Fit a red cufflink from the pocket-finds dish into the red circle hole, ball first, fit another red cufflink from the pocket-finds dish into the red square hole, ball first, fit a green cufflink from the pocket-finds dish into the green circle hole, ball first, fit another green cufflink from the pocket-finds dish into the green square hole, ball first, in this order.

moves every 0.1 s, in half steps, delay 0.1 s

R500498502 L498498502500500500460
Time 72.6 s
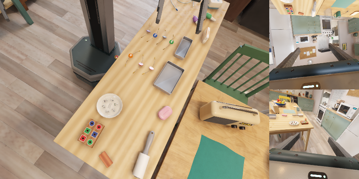C566 R358633374546539420415492447128e298672472 L546588344480526405598504480128e499515386

L498504486500500502460
L496516460501498504460
L490534429504494510460
L483550406509490519460
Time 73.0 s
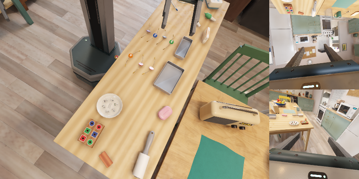C566 R358633374546539420415492447128e298672472 L545590339480526405598505481072e499516384

L472564399516484534461e454526453
R499498504 L460574401522474549500e447522460
L450582415526464563500e438516467
L441588426531456576500e433510474
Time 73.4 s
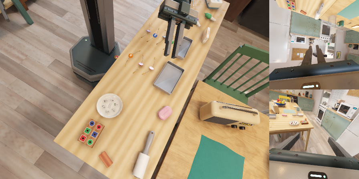C566 R358633374546539420415493447128e298672472 L540602321484531406596529494018e492521376

L438590441532448584500e435504484
L435590452532442588500e438498494
R500498502 L434588466530436588500e443494499
L433584474526434587500e452494504
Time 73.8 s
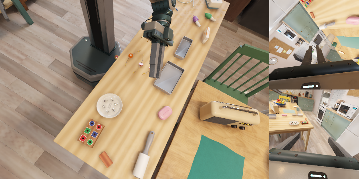C566 R358633374546539420415493447128e298672472 L529618310494544410566569530018e482522373

L435582484524430583500e462494504
L435582488521428582500e464498502
L436580494517424580500e434516482
L437580498515422579500e398538468
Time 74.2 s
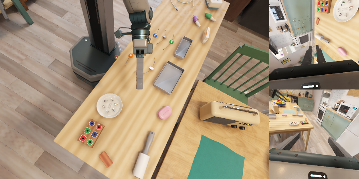C566 R358633374546539420415493447128e298672472 L518633306506556417504583556018e476521374

L437580500512420575500e372554462
L437580500508416574500e369560467
L440580504505414570500e372564474
L442580507503410566500e382564483
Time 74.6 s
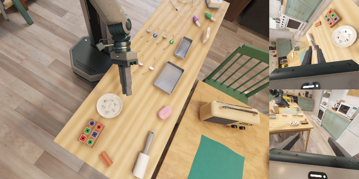C566 R358633374546539420415493447128e298672472 L506648305517567427441566547018e456529368

L442582507500408565500e389568488
L443584509496406561500e399568492
L446584507493406556500e404574493
L453584508492410550500e412578494
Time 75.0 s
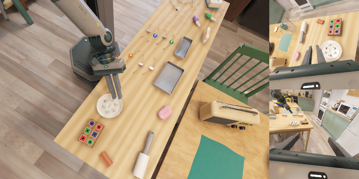C566 R358633374546539420415493447128e298672472 L496663306527575440406535501018e436541365

L458586505491414544500e426580492
L466592501490416540500e445586485
L475590496489426532500e462580480
L490576489491448522500e480572477
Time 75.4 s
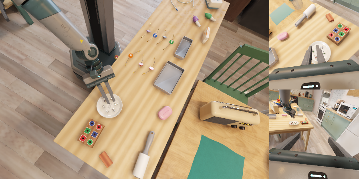C566 R358633374546539420415493447128e298672472 L489680307535581452414508450018e422555364

L500554488494470513500e491554481
L505528493
L504510499
hold
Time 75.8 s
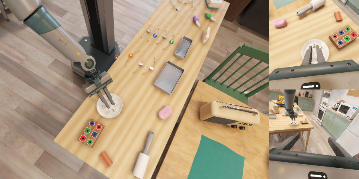C566 R358633374546539420415493447128e298672472 L488689305538582457424500435018e420565360

hold
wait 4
L502496502
hold
hold
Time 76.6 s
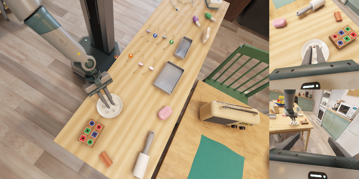C566 R358633374546539420415493447128e298672472 L488689305537582456424500435018e420565360

hold
L508512497
L513526492e500538486
L518536487e499550482
L518534485e497550484
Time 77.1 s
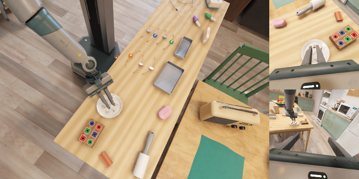C566 R358633374546539420415493447128e298672472 L489691304537582456424500435018e420567359

L512524488500502500500e498542488
L509516492e493528495
Le492522499
L504504499500500500500
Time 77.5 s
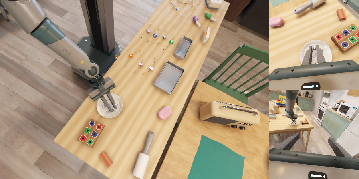C566 R358633374546539420415493447128e298672472 L492696301537582456424500435018e420575357

Le492512501
hold
hold
hold
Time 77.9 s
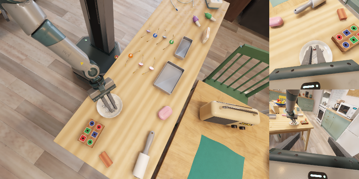C566 R358633374546539420415493447128e298672472 L492697301537582457424500435018e418577357

hold
L500498502500500500482
hold
hold
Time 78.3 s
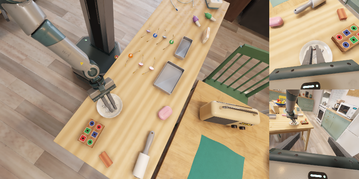C566 R358633374546539420415493447128e298672472 L492697301537582457424500435015e418577357

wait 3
L500476498502506498500e493488507
L497454496507516493500
L492444489519542479500
L485452484529568465500
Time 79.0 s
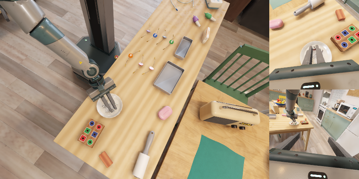C566 R358633374546539420415493447128e298672472 L492693301537582456421502438015e417575358

L482464477535586456500
L479474473539592453500
L481480473539594451500
L482484475537594452500e460540519
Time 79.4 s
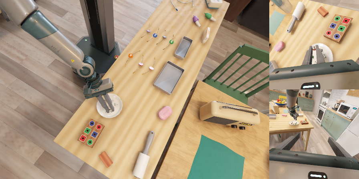C566 R358633374546539420415493447128e298672472 L488686297536582456407532484015e413573362

L480488477537596452500
L480490475537594452500
L480492475537594452500
L480494475535594452500e470560515
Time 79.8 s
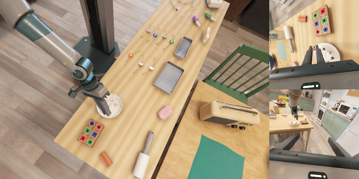C566 R358633374546539420415493447128e298672472 L485684292534582455429554545015e406581365

L480496475534596450500e474560514
L481496473534596450500
L481498473534596450500
L479502473532596450500
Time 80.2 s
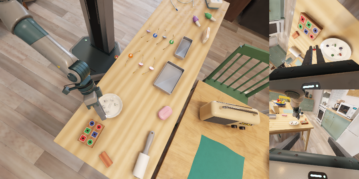C566 R358633374546539420415493447128e298672472 L481683287532583454486552584015e401592368

L480506475532596450500e487558510
L480508475530594450500e493556507
L482510477529588453500e495552507
L484514478526580457500e499548504
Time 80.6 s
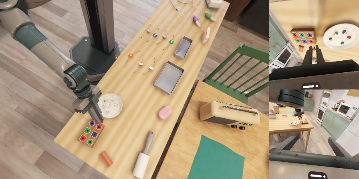C566 R358633374546539420415493447128e298672472 L477684282530583453551528581015e398602370

L487518484521564466500e502544502
L492520489514546475500
L497514494508526487500
hold
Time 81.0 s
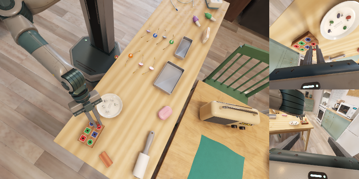C566 R358633374546539420415493447128e298672472 L475687279529583452584503555015e398610371

hold
hold
hold
hold
L500500502505500503500
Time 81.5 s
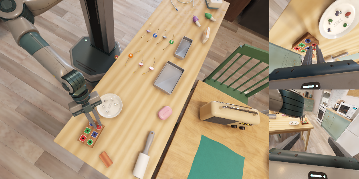C566 R358633374546539420415493447128e298672472 L474688278528583452586500551015e398611371

L502502500516500510500
L502504500527500516500
L504504499531500519500
L504506499534500521500
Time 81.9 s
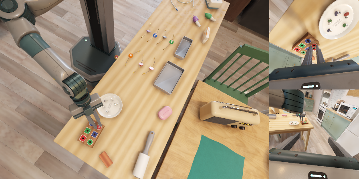C566 R358633374546539420415493447128e298672472 L474689278523589461586500551015e402608367

L504506501531500519500
L504506501527500516500
L502506502520500513500
L502506502511500508500
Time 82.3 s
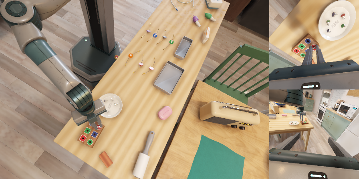C566 R358633374546539420415493447128e298672472 L475691278514597478586499551015e413604358

L500506502
L500506502
hold
hold
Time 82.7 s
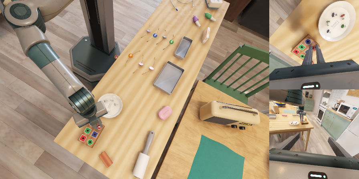C566 R358633374546539420415493447128e298672472 L475692278511598481586500551015e417604355

hold
L500498502500500500510
L500498502500500500506
hold
hold
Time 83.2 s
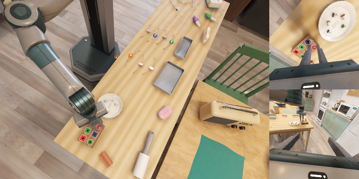C566 R358633374546539420415493447128e298672472 L475692278511598481586500551023e417604355

hold
hold
L501478508500498500500
L503460520497494496500
L504446550494482491500
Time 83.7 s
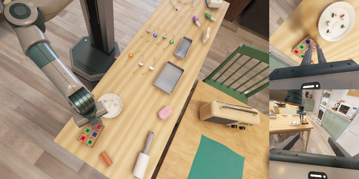C566 R358633374546539420415493447128e298672472 L475691278511598481586500551021e417604355

L507448582489470484500
L511460606486460478500
L513474615482456475500e401518589
L517488605482460477500e419502578
